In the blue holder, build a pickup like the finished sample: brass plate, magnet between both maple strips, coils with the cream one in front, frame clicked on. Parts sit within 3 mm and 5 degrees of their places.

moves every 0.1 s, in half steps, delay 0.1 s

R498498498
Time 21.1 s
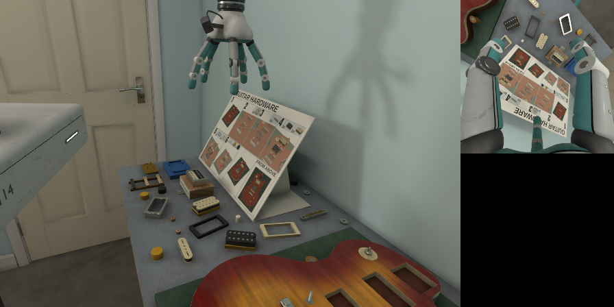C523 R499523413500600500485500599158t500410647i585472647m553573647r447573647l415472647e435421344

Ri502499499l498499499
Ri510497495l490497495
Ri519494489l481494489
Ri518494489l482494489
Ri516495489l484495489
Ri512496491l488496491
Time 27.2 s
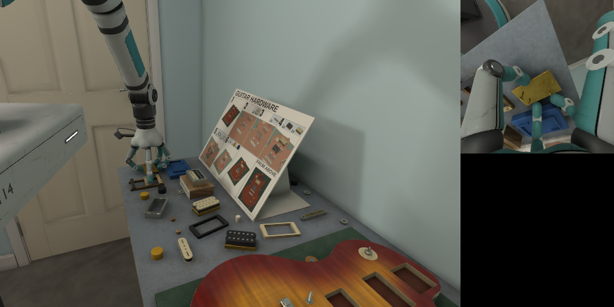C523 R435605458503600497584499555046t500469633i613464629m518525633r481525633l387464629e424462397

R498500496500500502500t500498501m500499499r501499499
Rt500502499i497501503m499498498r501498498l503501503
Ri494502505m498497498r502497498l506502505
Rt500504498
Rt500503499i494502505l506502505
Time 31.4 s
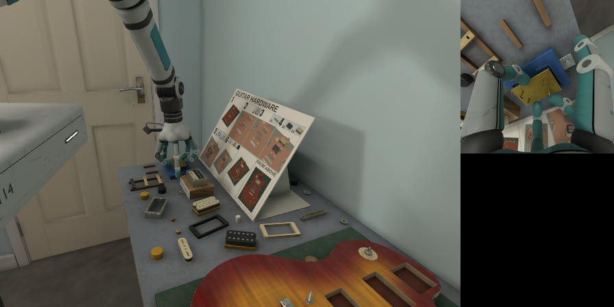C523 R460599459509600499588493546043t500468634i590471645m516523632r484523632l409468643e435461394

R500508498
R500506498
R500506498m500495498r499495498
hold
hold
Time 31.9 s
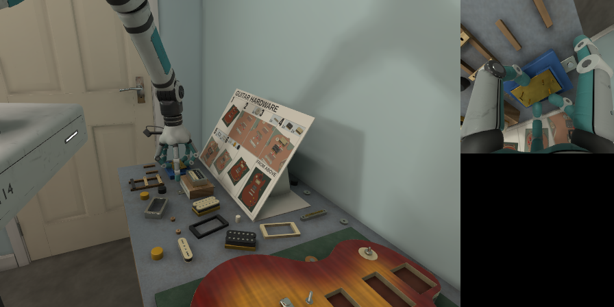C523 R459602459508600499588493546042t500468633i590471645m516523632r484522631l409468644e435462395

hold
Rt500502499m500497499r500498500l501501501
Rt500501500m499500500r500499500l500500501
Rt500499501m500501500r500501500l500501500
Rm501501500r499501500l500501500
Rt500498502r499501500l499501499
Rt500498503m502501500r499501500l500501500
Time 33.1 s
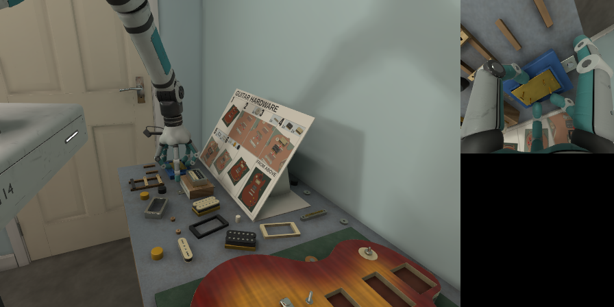C523 R459602459508600499588493546049t500465635i590471645m518526632r482525632l409467643e435462395

Rt500501497m502502501
Rt500501499l501502501
Rt500501501
Rt500500502
Rt500500502l501503500
Rm501502502
hold
hold
Rl501502501
hold
Rt500500499m502501502
hold
Rt500499500
Rt500500501
Rl500502501
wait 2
R500496498
R500492496m502501503
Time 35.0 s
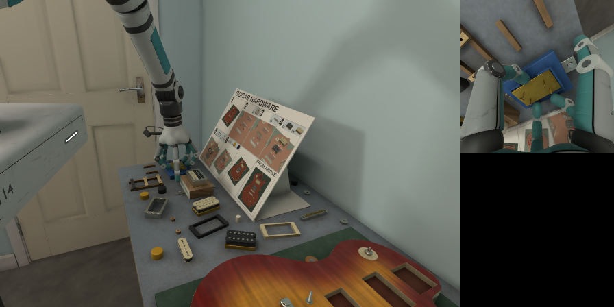C523 R459602459509600500588493546049t500467635i590471645m519526633r482525632l409468644e435462395

R495492492m501501502
R491492485m499500500
R489496483i501499499l499500499
R491498485i511496494m500500501r499502502l488496493
R495498492t500499500i516495490m501500501l487496492
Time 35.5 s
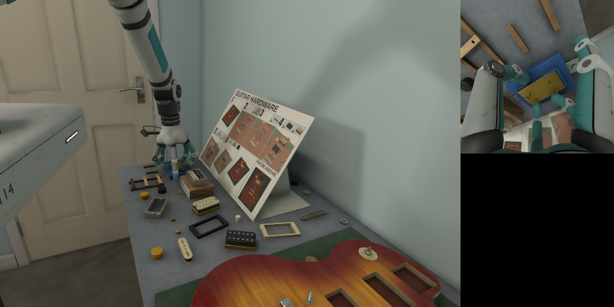C523 R458601456508600500588493547049t500467635i590471644m519527634r482525633l409470644e435460394

R496498496r498502502l487496492
R498498498i511496492l489497492
Ri507497494r499501501l491498493
Ri506498495l493498494
Ri505499496
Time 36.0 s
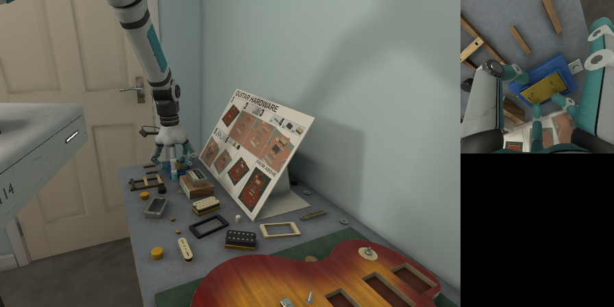C523 R457601456508600499588493547052t500466635i609464632m520527635r480527635l391464632e434459393

Ri503499498
R496498498
R494498500
hold
R496498500
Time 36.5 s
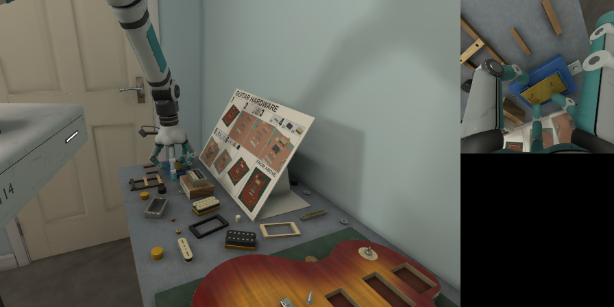C523 R457601456508600499588493547052t500466635i613463629m520527635r480528635l388463630e434459393

hold
hold
R500498496
R502498496i500500499
hold
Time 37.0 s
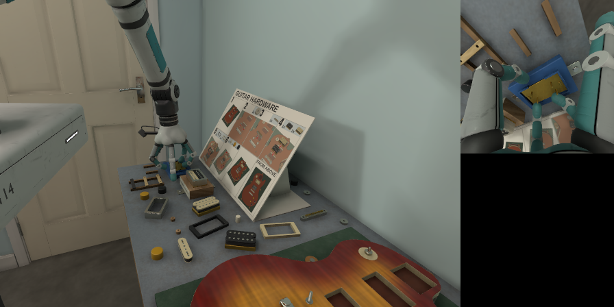C523 R457601456508600499588493547052t500466635i612463630m520527635r480528635l388463630e434459394

Ri501500499
Ri504499496
Ri504499496
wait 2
R498486498i502499498
R498472496
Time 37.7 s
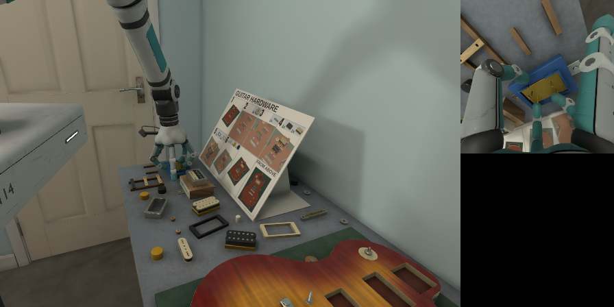C523 R457601456508600499588493547052t500466635i610464632m520527635r480528635l388463630e434459393

R493454491
R486444481500500502500t500502498m499499498r501499498
R469454463500502504500t500506497m497496497r503496497
R454476444500502504500t500509498m495494498r505493498
R438490427500504506500t500510499m494492499r506491499
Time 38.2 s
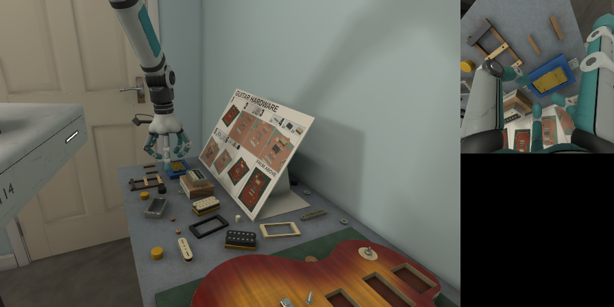C523 R452590451507600500589494546046t500469633i611464631m519525633r481525633l388463629e432450388

R429496416501504508500m493491500r507491500
R429498414501504508500m497495500r503496500
R436500423500502506500t500505500m497495500r503496500
R451504442500502504500t500503498m498498498r502498498
R467508461500502504500t500512492i500501500m493491492r507490492l503501503
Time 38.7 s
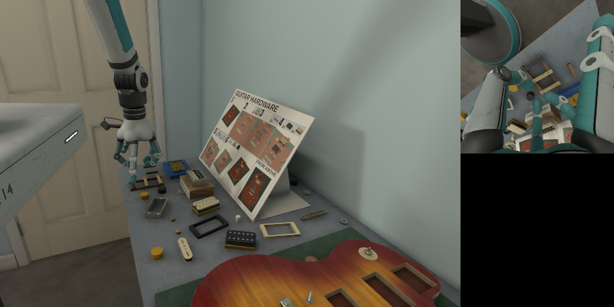C523 R435590430501600500590499544024t500480633i611464631m512516633r488516633l388463629e425439379

R484508479t500501500i502500498m499498500r501498500l499500500
R495502490t500503498i502500498m497496498r502497498l500500501
Rt500510493i500499500m493491493r506492493l504502504
Rt500500501i503499497m500500501r500500501l500500499
Rt500495505m503505504r497504504
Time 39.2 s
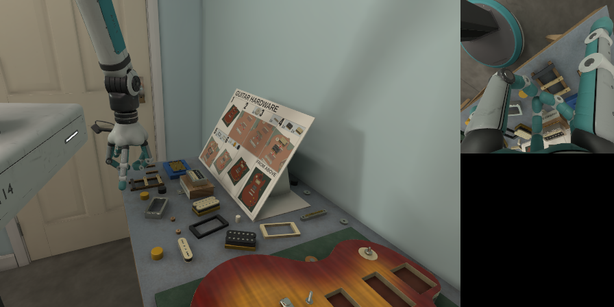C523 R431591426500600500590500543004t500490626i609465633m507507627r493508627l390464632e423438378

Rt500492507r497506505
Ri504499496l498499498
hold
R498498498
Rl496499496
R498500500
R495506508
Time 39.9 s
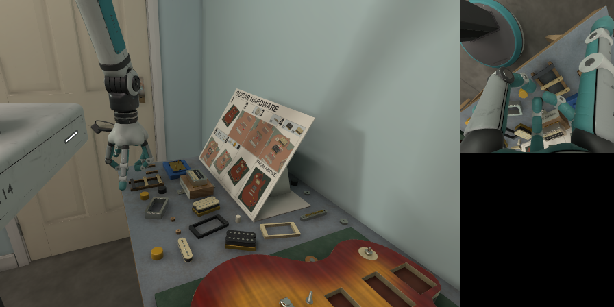C523 R431591426500600500590500543018t500483632i610465632m510514632r490514632l392465633e423438378

R493516515l498499498
R491534515
R493550511
R498550504
R500540500l496499496
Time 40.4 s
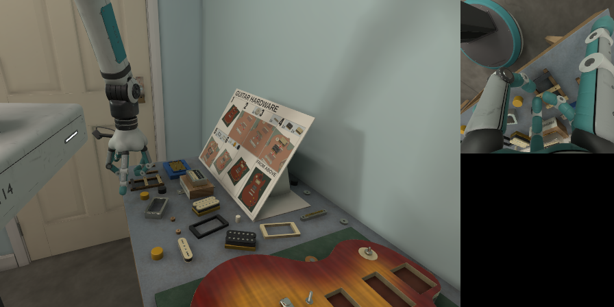C523 R430598430500600500590500543018t500483632i610465632m510514633r490514632l392465634e423444384

R500526498
R500512496l497500498
R500502498
Rl496499496
Rt500502500i503499497m499498500r501499500l497499496
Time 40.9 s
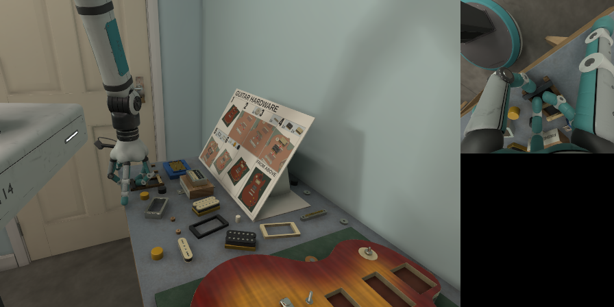C523 R430605430500600500590500543018t500483632i610465632m510514633r490514632l391465633e424449388

Rt500505500m497496500r503496500l497499497
hold
Rt500505500m497496500r503496500
Rt500505500m497496500r503496500
Rt500503500m497496500r503496500
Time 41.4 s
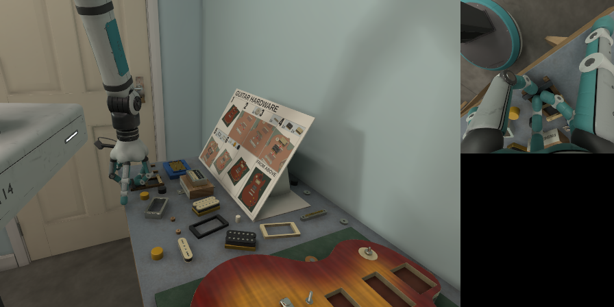C523 R430605430500600500590500543009t500488633i610465632m507510633r492510632l387464629e424449388

Rt500501498m499498498r501499498l501500501
Rt500502497i500500499r501498497l505501504
Ri499500501l506502505
Ri498500501l506502505
Rt500502499i499500500l505502504
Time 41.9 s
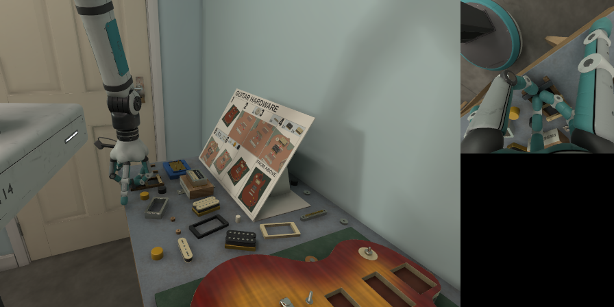C523 R430605430500600500590500543008t500489632i608465634m507510633r493510633l391464632e424449388

Ri499500500l505501504
Ri496502503r501499499l505501504
hold
R500494498i496501503r501498498
R500488498
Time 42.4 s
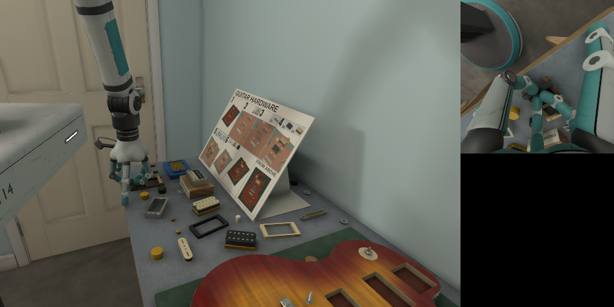C523 R430605430500600500590500543008t500489633i604466636m507510633r493510633l397466638e424449388

R500478498i498500501
R500470498
R498468498
R498472498
R500482498
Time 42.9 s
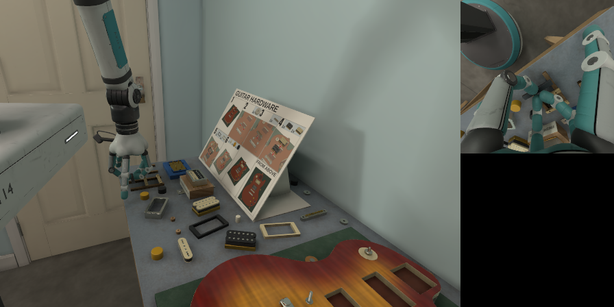C523 R430599430500600500590500543008t500488633i601467638m507510633r493510632l398467638e423445385

R500490498
R500496498
hold
hold
R506486504
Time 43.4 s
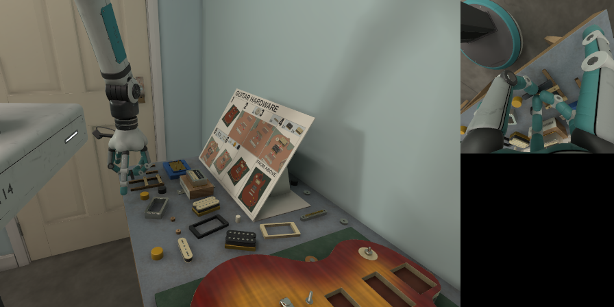C523 R430597430500600500590500543008t500488633i601467638m507510633r493510632l398467638e423443383

R517472513
R535464533
R552466550
R569478570
R582492579
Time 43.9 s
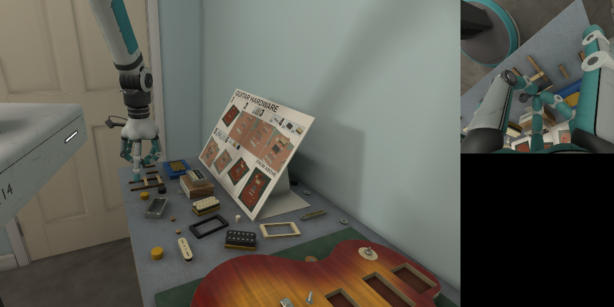C523 R438590439500600500590500543008t500488633i601467638m507510633r493510632l398467638e426442382

R582500579
R575502570
R556510553
R537522535
R517532517
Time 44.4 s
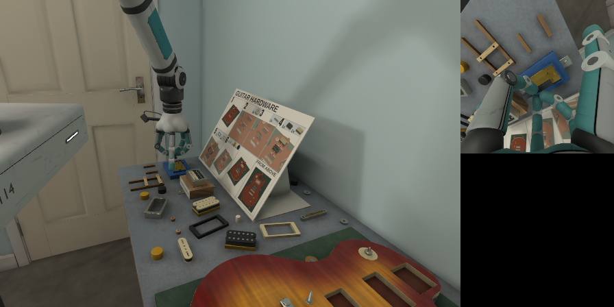C523 R457591457499600499590501543008t500488633i601467638m507510633r493510632l398467638e435454389

R506532504
R500520500
R498506498
hold
hold
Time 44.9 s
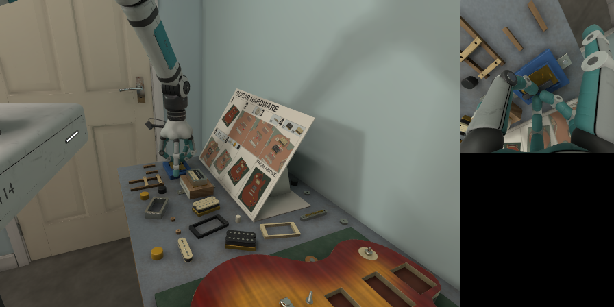C523 R459597459500600500590500543008t500488633i601467638m507510633r493510632l398467638e437460393

R498498498
hold
Rt500503498r501499500
hold
R498498498500498500500
R498500498
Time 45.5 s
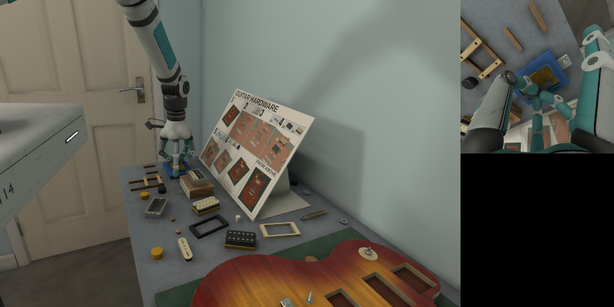C523 R459597459500600500590500543008t500489633i601467638m507510633r493510633l398467638e437460393

R500502498r501498498
R500506498500500502500
R500508498
R498510498
R498510498
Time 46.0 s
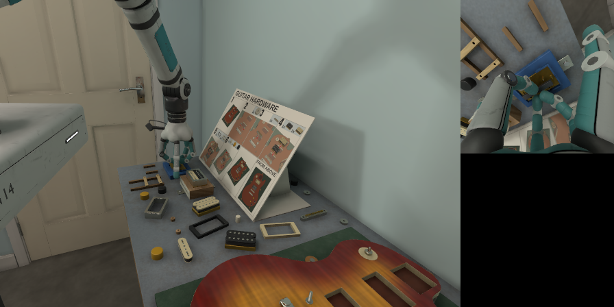C523 R459599459499600500590501544008t500489633i601467638m507510633r493510633l398467638e438461393

R498510498
R498508498
R500504498
R500500498
hold
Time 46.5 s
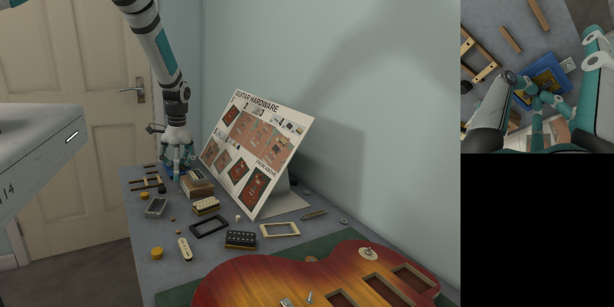C523 R459602459499600500590501544008t500489633i601467638m507510633r493510633l398467638e438463394

R498500498
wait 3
Rt500509492i501500500m495492493r505493494l499500499
Rt500510491m494491492r506492493
Rt500504498i499500500m498497498r502497498l499500500
Rt500499500i499500500m500501500r499500500l500500501
R498498498m501501500r499501500l501500501
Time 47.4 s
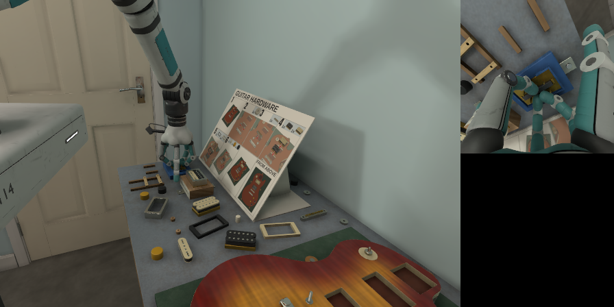C523 R459602459499600500590501544008t500489632i601467638m507510633r494510633l397466637e438463394

Rt500498500
Rt500497500m501501500r499502500
Rt500497500i506498496m501501500l495498496
Ri507498495r499501500l493498494
Ri508498494l493498494
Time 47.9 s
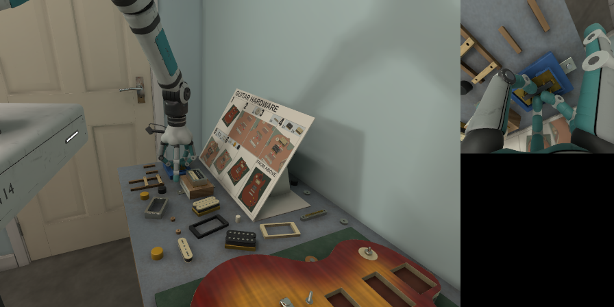C523 R459602459499600500590501544013t500486632i604466636m508512633r492512633l396466637e438463394

Ri506498495l493498494
Ri505499496
hold
Rl499500499
R498496498
R498486498
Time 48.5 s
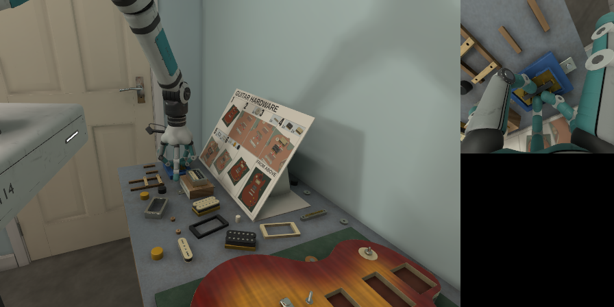C523 R459602459499600500590501544014t500485632i612464630m508512633r491512633l388463630e438463394

R498474496l498499498
R497452492500498500500
R493440481500494500500t500498500m501501500r499501500
R487450463500488498500t500495500m503504500r497504500l499500499
R479470442500482498500
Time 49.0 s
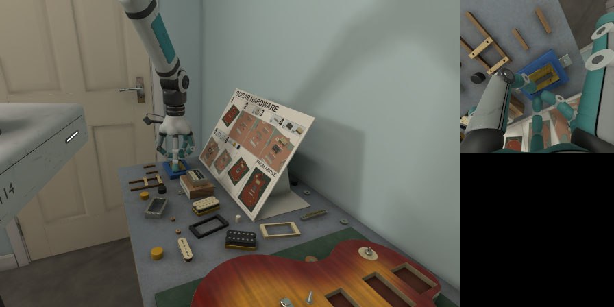C523 R458592457499600500589501546015t500484632i612464630m509512633r491513633l387463629e437456390

R472486425500474500500
R471496417500472500500
R476504428500476500500
R482508448500484500500
R490508471498490500500
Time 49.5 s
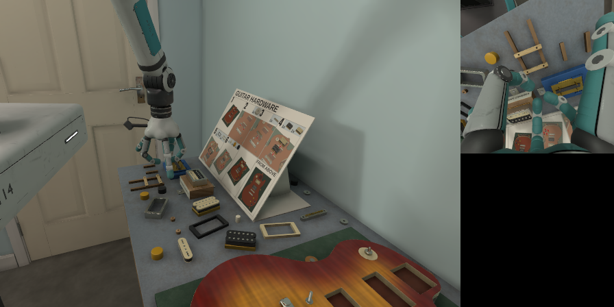C523 R451590438500600501576500564023t500480632i612464630m511516633r489516633l387463629e433444382

R495502490
hold
hold
R500498496
hold
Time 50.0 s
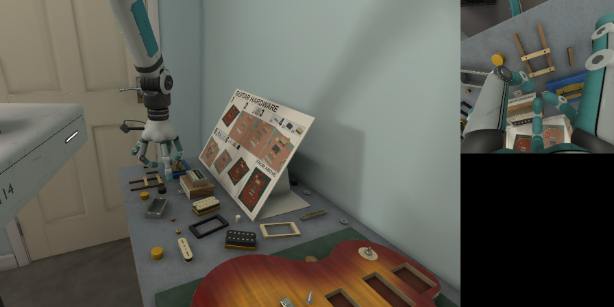C523 R450591436500600500575500567024t500480632i612464630m511516633r488516633l387463629e433444382

hold
hold
R491506507
R485516513502502498500
R487534511
R492548505
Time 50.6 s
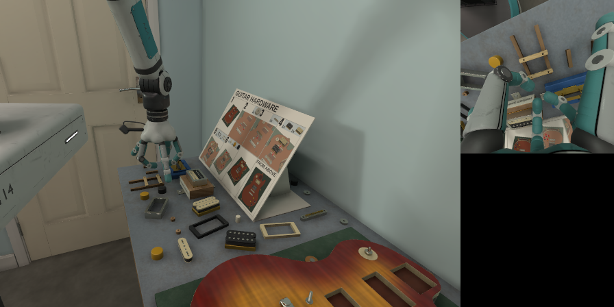C523 R449593438500600500575500566024t500480632i612464630m511516633r488516633l387463629e432445383

R496550502
R498542500
R500526498
R500512498
hold
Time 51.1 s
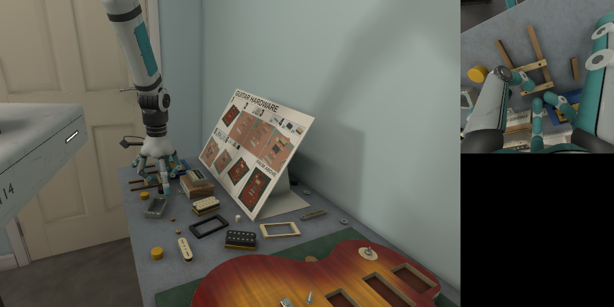C523 R448604439501600500575499566024t500480632i612464630m511516633r488516633l387463629e433453389

hold
Rt500502500m499498500r501498500
Rt500505500m497495500r503496500
Rr503496500
Rt500505500m497495499r503496499
Rt500505500m496495499r503496499
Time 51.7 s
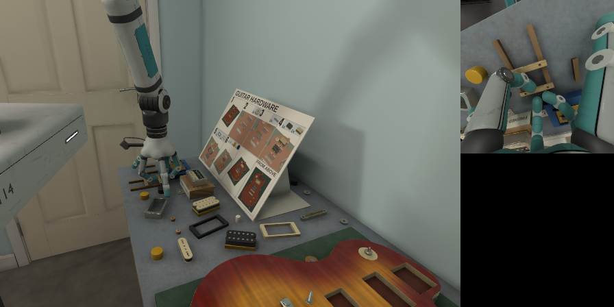C523 R448605439501600500575499566016t500484632i612464630m509513633r490513633l387463629e434453390

Rt500505500r503496500
Rt500505500m497496500r503496500
Rt500499500m500500499r503496500
Rt500501499m499499499r501499499
Rt500503497i498500502m498497497r501498497l503501502
